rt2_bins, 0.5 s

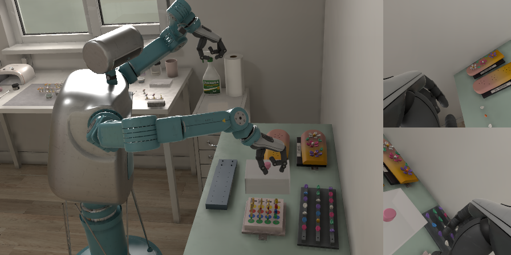R 627 -379 123, 6 -1 -100, 100 -6 6, 20, tips 15 23 124, 15 71 126, 6 44 74. L 515 83 336, 0 0 -100, -100 0 0, 7, tips 18 -31 106, 18 -63 108, 7 -43 74. Base. Camera 338 -1524 879, 4 89 -45, 99 -9 -9

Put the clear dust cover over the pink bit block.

0 129 174 128 128 129 56 201 128 128 128 128 128 128 128 128 128 128 128 128 128 128 128 235 128 128 128 128 128 128 128 128 128 128 128 128
